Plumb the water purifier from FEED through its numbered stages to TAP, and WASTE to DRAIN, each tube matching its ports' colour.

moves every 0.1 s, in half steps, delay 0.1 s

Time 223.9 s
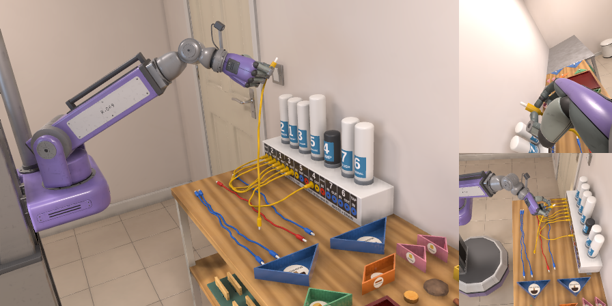C521 R523565552586534539536515408000t517535606i519556603m507532569r492528563l483531555e446558559

hold
hold
hold
hold
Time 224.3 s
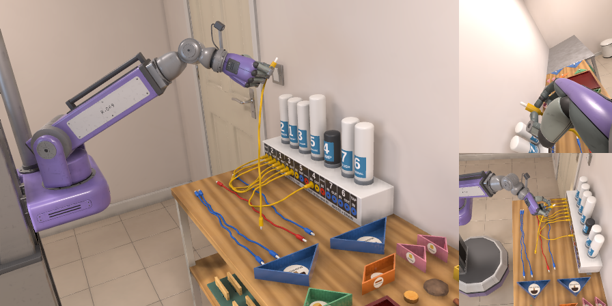C521 R523565552586534539536515408000t517535606i519556603m507532569r492528563l483531555e446558559

hold
hold
hold
hold
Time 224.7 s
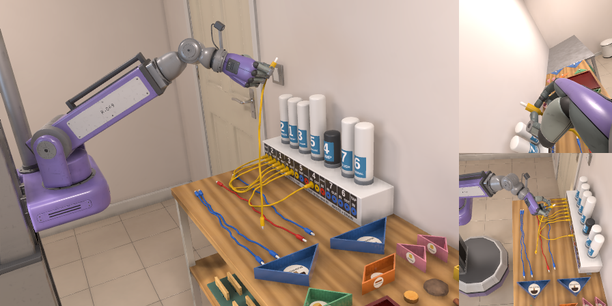C521 R523565552586534539536515408000t517535606i519556603m507532569r492528563l483531555e446558559

hold
hold
hold
hold
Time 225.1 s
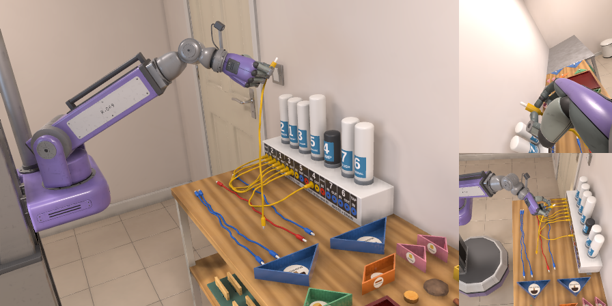C521 R523565552586534539536515408000t517535606i519556603m507532569r492528563l483531555e446558559

hold
hold
hold
hold
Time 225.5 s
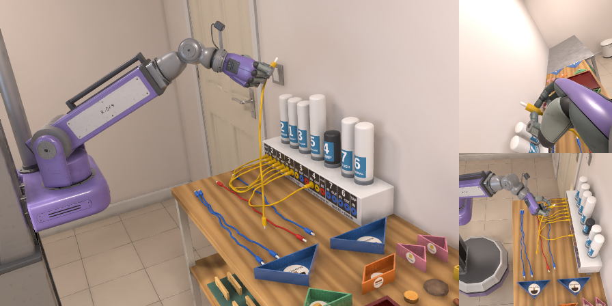C521 R523565552586534539536515408000t517535606i519556603m507532569r492528563l483531555e446558559

hold
hold
hold
hold
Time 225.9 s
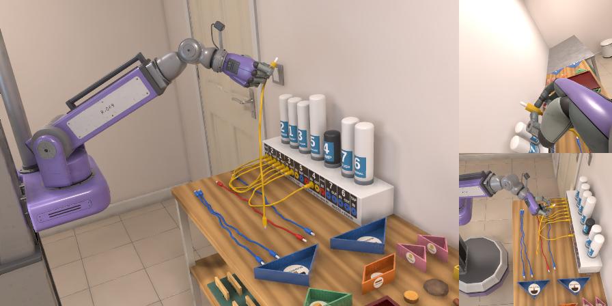C521 R523565552586534539536515408000t517535606i519556603m507532569r492528563l483531555e446558559

R503500503500494500500
R508500507500488500500
R515502516497474501500
R519504522497462501500
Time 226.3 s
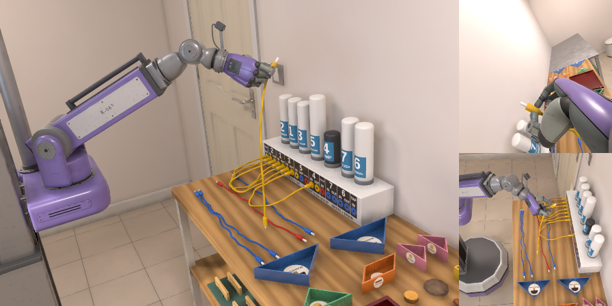C521 R524565554584534543540515410000t517535606i519556603m507532569r492528563l483531555e447558558

R527504531498450499500t503517488i503485489r500501500l501500502
R532504535499442497500t503519486i504483487
R534504541499438497500t504522483i505481485
R535504539497438497500t504524481i505479483
